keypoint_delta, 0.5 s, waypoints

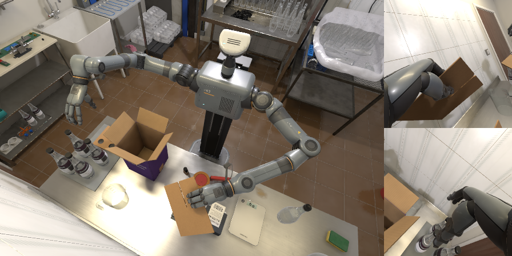R -460 712 550, 2 98 -20, -27 -19 -94, 96, tips 17 -13 122, 29 106 123, 6 107 125, -18 107 121. L 32 790 202, -73 68 -8, 60 68 42, 0, tips 17 -39 123, 24 -53 125, 6 -52 125, -13 -50 121. Base. Camera 1195, 4 83 56, 100 -4 0

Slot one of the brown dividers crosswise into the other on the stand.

R500500500t500500500i500500500m500500500r500500500 L489498546523503437520502447t502482493i499509496m500504499r500502499 B500500500
